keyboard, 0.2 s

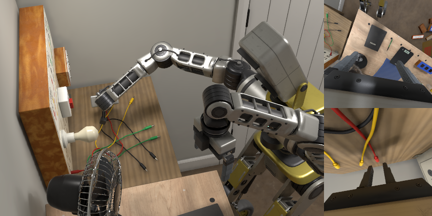R -280 1328 1356, -15 66 74, -98 0 -20, 28. L 106 895 686, 0 100 0, 50 0 -87, 110. Base. Camera 1367, -2 72 70, 100 2 0

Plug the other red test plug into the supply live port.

R> a1 f13 w5
